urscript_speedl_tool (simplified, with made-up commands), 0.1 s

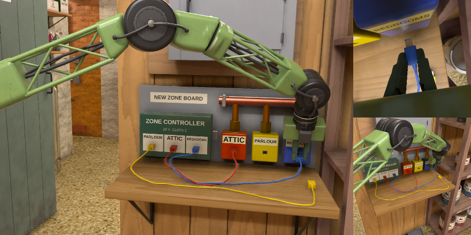R 378 309 1063, 8 92 38, 98 0 -19, 19. Base. Camera 365, 0 17 99, 100 -1 0

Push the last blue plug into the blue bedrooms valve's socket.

speedl(in_tool([0.046, -0.003, 0.017, -0.02, 0.00, 0.04]), a=5)
rq_move(255)
set_base([0.000, 0.000, 0.00])
